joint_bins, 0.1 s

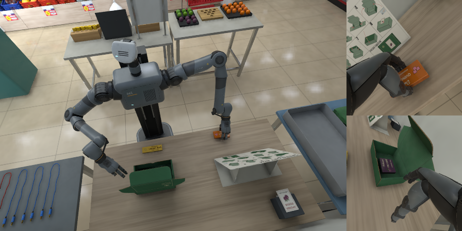R joints -8 60 -3 135 61 -66 -1, 458 -255 936, 0 0 -100, 78 63 0, 96, tips 16 -13 122, 29 106 124, 6 107 125, -13 40 67. L joints -8 112 -48 115 112 7 -19, 359 513 802, 0 0 -100, -98 17 0, 53, tips 17 -12 123, 27 -81 125, 6 -82 124, -13 -41 58. Torso joints 675. Base. Camera 846 36 1975, -54 12 -83, 26 96 -4

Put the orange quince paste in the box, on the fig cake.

128 128 128 128 128 128 128 255 128 128 128 128 128 128 128 128 128 128 128 128 129 138 124 134 111 133 149 100 128 128 128 128 128 128 128 128 128 128 128 128 128 128 128 128
